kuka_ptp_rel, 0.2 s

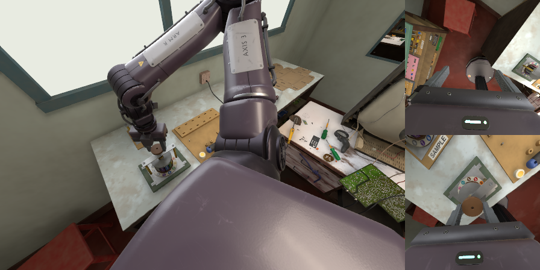R joints -31 133 28 128 -58 21 39, 386 -257 164, 0 0 -100, -89 -45 0, 48. L joints 147 25 -133 95 -75 48 146, 494 180 335, 0 0 -100, 0 -100 0, 110. Torso joints 725. Base. Head -63 50. Camera 90 -69 611, 28 -57 -77, -89 -45 0

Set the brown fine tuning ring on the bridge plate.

R: PTP_REL {A1 -0.81, A2 0.35, A3 0.02, A4 -0.17, A5 0.56, A6 -0.52, A7 0.25}
R: GRIP(42.0)
